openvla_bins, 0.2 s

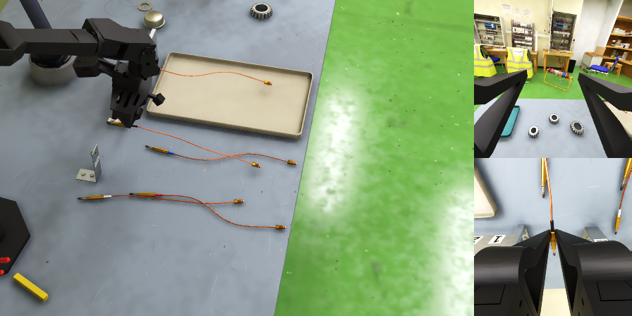R -213 -71 1537, -22 63 74, -19 72 -67, 7. L -4 -646 1815, 96 22 -18, -28 67 -69, 66. Camera 1169, 2 -68 -74

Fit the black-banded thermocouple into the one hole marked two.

156 109 141 127 129 130 0 128 128 128 128 128 128 255
